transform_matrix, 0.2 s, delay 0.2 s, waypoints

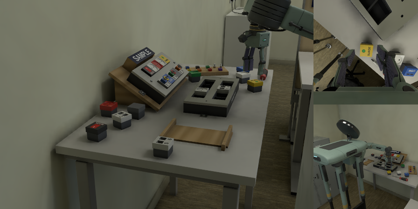R 566 -207 96, 1 1 -100, 70 -72 0, 60. Base. Camera 528 1223 464, 28 -89 -35, -96 -29 -1
matrix: 0.718 0.696 0.006 0.566 0.696 -0.718 0.009 -0.207 0.011 -0.002 -1.000 0.096; gripper: 0.060
base: 0.000 0.000 0.000

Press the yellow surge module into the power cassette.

matrix: 0.760 0.650 -0.002 0.558 0.650 -0.760 0.000 -0.219 -0.002 -0.001 -1.000 0.085
